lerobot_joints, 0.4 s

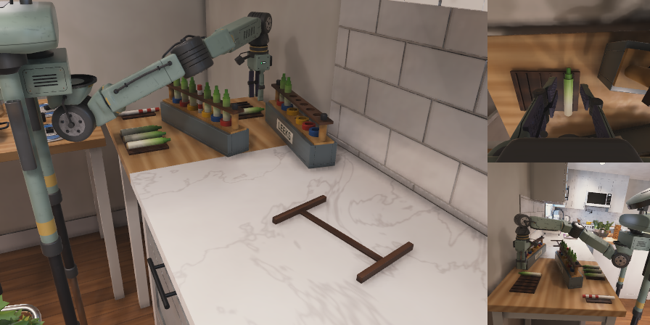R joints 18 117 -99 59 -62 96 -140, 836 141 80, 0 0 -100, 1 -100 0, 40. Torso joints 611. Base. Camera 248 -1189 512, 34 83 -44, 93 -37 1
{"j1.pos": 18.0, "j2.pos": 116.7, "j3.pos": -99.4, "j4.pos": 59.1, "j5.pos": -62.3, "j6.pos": 96.1, "j7.pos": -140.1, "grip.pos": 34, "t1.pos": 611.0, "forward.pos": 0.0, "left.pos": 0.0, "turn_left.pos": 0.0}

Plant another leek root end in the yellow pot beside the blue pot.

{"j1.pos": 19.0, "j2.pos": 114.2, "j3.pos": -100.3, "j4.pos": 62.3, "j5.pos": -63.9, "j6.pos": 92.7, "j7.pos": -138.7, "grip.pos": 23, "t1.pos": 611.0, "forward.pos": 0.0, "left.pos": -0.1, "turn_left.pos": 0.0}
